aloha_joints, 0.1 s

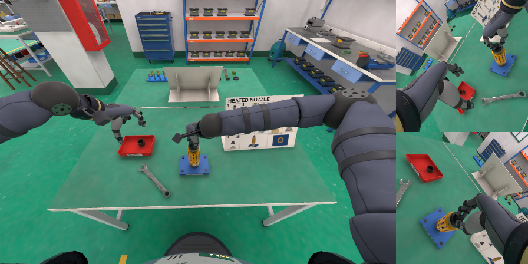R joints 92 23 -106 112 49 -62 77, 496 20 200, 0 1 -100, 90 43 0, 11, tips 15 33 124, 25 58 125, 5 60 125, -10 42 56, -22 41 51. L joints 87 74 -80 127 79 -63 26, 465 239 309, 0 0 -100, -87 49 0, 80, tips 15 1 125, 24 -94 126, 6 -94 125, -10 -41 67, -21 -39 60. Torso joints 768. Base. Head 0 48. Camera 129 1 678, 67 0 -74, 0 -100 0
[1.523, 1.290, -1.390, 2.209, 1.372, -1.099, 0.455, 0.84, 0.015, 0.001, 0.125, 0.024, -0.094, 0.126, 0.006, -0.094, 0.125, -0.010, -0.041, 0.067, -0.021, -0.039, 0.060, 1.609, 0.410, -1.848, 1.947, 0.855, -1.076, 1.349, 0.11, 0.015, 0.033, 0.124, 0.025, 0.058, 0.125, 0.005, 0.060, 0.125, -0.010, 0.042, 0.056, -0.022, 0.041, 0.051, 0.768, 0.000, 0.000, 0.000, 0.001, 0.837]

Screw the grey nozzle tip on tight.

[1.520, 1.288, -1.393, 2.209, 1.366, -1.096, 0.458, 0.84, 0.015, 0.001, 0.125, 0.024, -0.094, 0.126, 0.006, -0.095, 0.125, -0.010, -0.041, 0.067, -0.021, -0.039, 0.059, 1.567, 0.271, -1.805, 1.899, 0.845, -1.460, 1.794, 0.00, 0.017, 0.051, 0.118, 0.022, 0.048, 0.122, 0.005, 0.050, 0.121, -0.010, 0.042, 0.057, -0.021, 0.041, 0.052, 0.770, 0.000, 0.000, 0.000, 0.001, 0.837]
